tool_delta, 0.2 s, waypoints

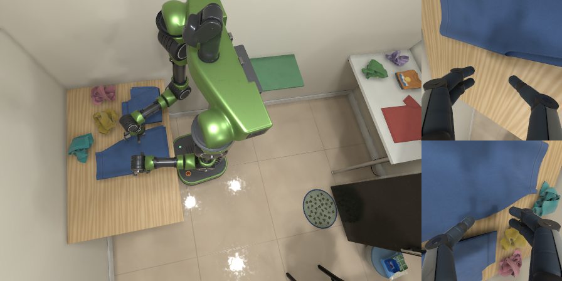R -371 1383 422, -40 91 -13, -86 -42 -29, 60, tips 0 -39 146, 12 38 146, -12 38 146. L -299 1382 208, -40 91 -13, 86 42 29, 60, tips 0 39 146, 12 -38 147, -12 -38 147. Base. Camera 1524, 8 95 29, 100 -9 0

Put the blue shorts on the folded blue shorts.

R500500500500500500501t500500499i500500500m500500500 L500500499500500500501t500500500i500500500m500500500 B501509454
